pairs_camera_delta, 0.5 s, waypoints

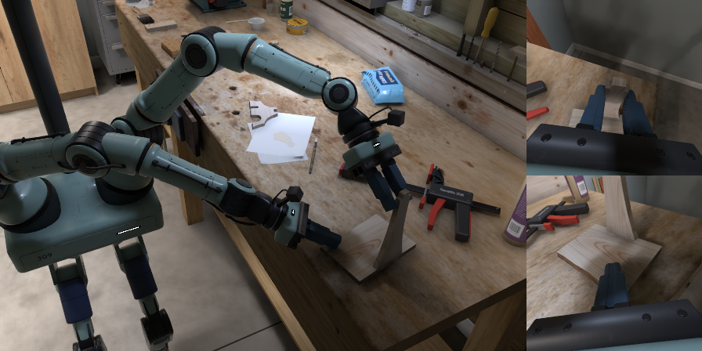R 148 137 977, 90 41 13, -16 61 -78, 0. L 249 46 868, 45 88 -12, -82 35 -46, 28. Camera 744, 0 -78 -62

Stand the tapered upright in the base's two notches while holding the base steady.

R: position x=-1 y=+2 z=+2 rotation rx=+0.1 ry=-0.2 rz=+0.3 | L: position x=-1 y=+2 z=+2 rotation rx=-0.2 ry=+0.0 rz=+0.0 grip=+34
